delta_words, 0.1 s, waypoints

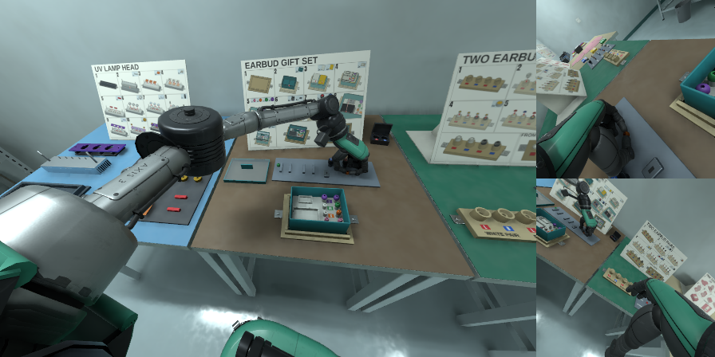R 471 187 -42, 0 100 0, 15 0 99, 96, tips 15 -12 123, 21 106 124, 4 106 125, -13 107 122, -28 104 102. L 217 415 396, 1 100 -1, -93 1 37, 0, tips 17 -35 106, 19 -56 108, 6 -43 71, -10 -41 63, -22 -40 57. Base. Camera 422, -6 72 69, 100 8 0

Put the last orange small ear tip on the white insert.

R away 1 tipaway 1t500500500i500500500m500500500r500500500l500500500 L left 1 up 38 close 1t500499500i500501499m500500500r500500500l501500500 B500500500
